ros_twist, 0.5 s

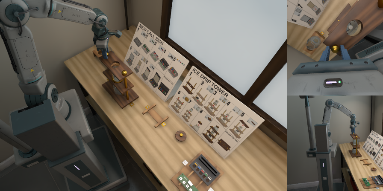R 218 -353 277, 0 0 -100, -88 48 -1, 35. Base. Camera -584 -202 1095, 49 -23 -84, -43 -90 -1

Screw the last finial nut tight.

twist: {linear: {x: 0.000, y: -0.001, z: 0.000}, angular: {x: -0.02, y: 0.00, z: 2.03}}
gripper: {position: 0.035}
cmd_vel: {linear: {x: 0.000, y: 0.000}, angular: {z: 0.000}}
